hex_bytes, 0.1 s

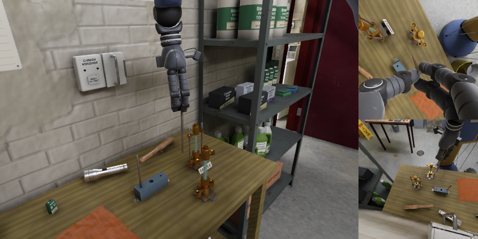R -8 222 639, 9 99 -9, 18 -11 -98, 0, tips 0 -9 176, 15 10 179, -15 3 175. Base. Camera 1415, -1 39 92, 100 3 0

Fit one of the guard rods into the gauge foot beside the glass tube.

89786C7F07F17F38B3FFF800800800800800800800800800800800800
